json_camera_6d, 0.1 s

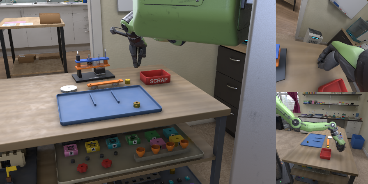R -8 -127 1277, 0 93 36, 29 -34 89, 5, tips 14 35 125, 25 55 126, 6 54 125, -10 42 57. Base. Camera 1245, -1 -93 -36
{"arm": {"position": [-0.008, -0.127, 1.277], "rotation": [-0.958, -0.098, 0.270, 0.287, -0.342, 0.895], "gripper": 0.005, "thumb": [0.014, 0.035, 0.125], "index": [0.025, 0.055, 0.126], "middle": [0.006, 0.054, 0.125], "ring": [-0.010, 0.042, 0.057]}, "base": [0.000, 0.000, 0.000]}

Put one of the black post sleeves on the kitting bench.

{"arm": {"position": [-0.005, -0.106, 1.286], "rotation": [-0.967, -0.086, 0.239, 0.254, -0.345, 0.904], "gripper": 0.000, "thumb": [0.017, 0.043, 0.123], "index": [0.023, 0.050, 0.124], "middle": [0.006, 0.052, 0.124], "ring": [-0.010, 0.043, 0.056]}, "base": [0.000, 0.000, 0.000]}
